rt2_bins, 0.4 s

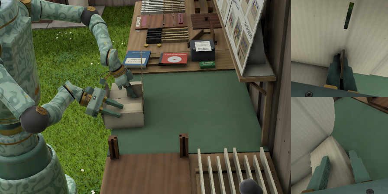R 511 -138 880, 91 -7 -40, -20 -94 -29, 36. L 549 90 818, 42 1 -91, -2 100 0, 2. Base. Camera 730 -1510 1759, -7 86 -51, 100 4 -7

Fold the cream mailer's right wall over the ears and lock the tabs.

0 134 130 154 146 94 119 175 134 129 138 127 121 138 255 128 128 128
